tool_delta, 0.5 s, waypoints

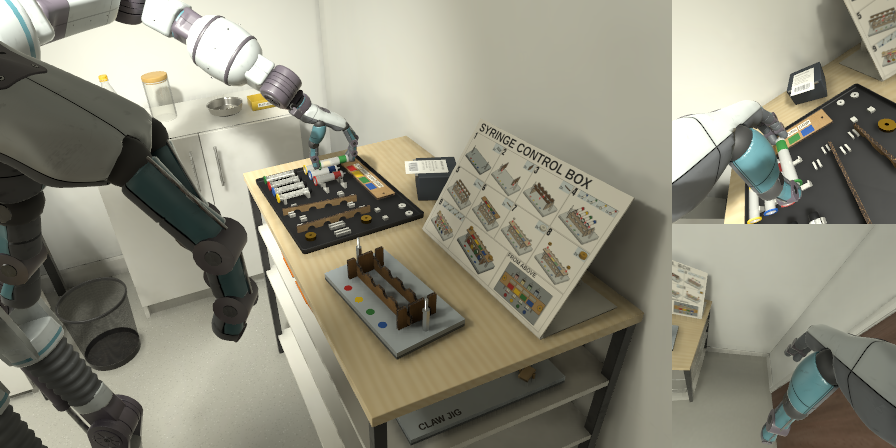R -145 194 241, 0 100 0, 99 0 -14, 119, tips 21 -14 152, 30 130 154, 6 130 155. L -52 623 1299, 1 100 1, -92 1 -40, 81, tips 21 -7 153, 34 -108 155, 9 -108 155. Base. Camera 729, -4 54 84, 100 7 0

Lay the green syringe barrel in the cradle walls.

R500500500 L613516472499500498485t501492500i500505500m500505500 B500500500
